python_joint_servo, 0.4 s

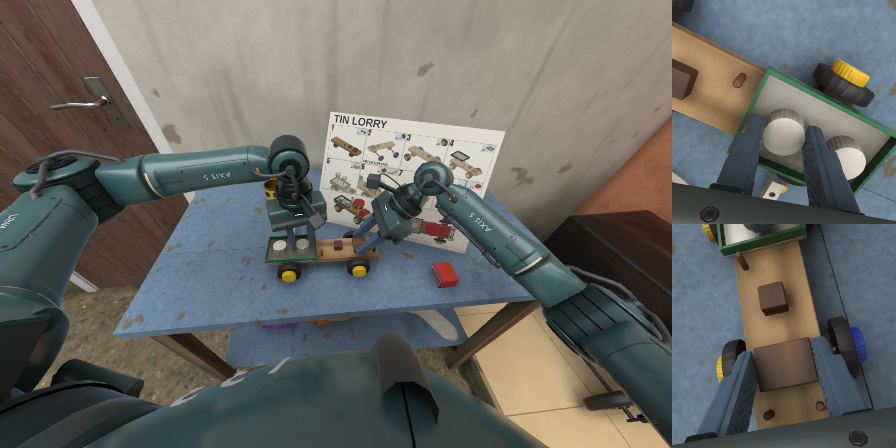R joints 57 16 -55 83 -95 85 -52, 466 39 68, -19 58 -79, 96 30 -1, 42. L joints 82 45 -84 111 -96 92 -83, 425 168 79, 0 0 -100, -52 85 0, 30. Torso joints 294. Base. Head 13 44. Camera 109 18 466, 70 16 -69, 22 -98 0
right.servo_j([1.002, 0.280, -0.960, 1.444, -1.655, 1.477, -0.916])
right.gripper.move(0.042)
left.servo_j([1.426, 0.780, -1.468, 1.931, -1.671, 1.608, -1.450])
left.gripper.move(0.030)
torso.move(0.294)
base.move(0.000, 0.000, 0.000)
head.move(0.221, 0.767)

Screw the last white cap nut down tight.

right.servo_j([1.002, 0.281, -0.960, 1.444, -1.654, 1.480, -0.919])
right.gripper.move(0.037)
left.servo_j([1.436, 0.775, -1.479, 1.926, -1.664, 1.612, -2.185])
left.gripper.move(0.024)
head.move(0.219, 0.767)
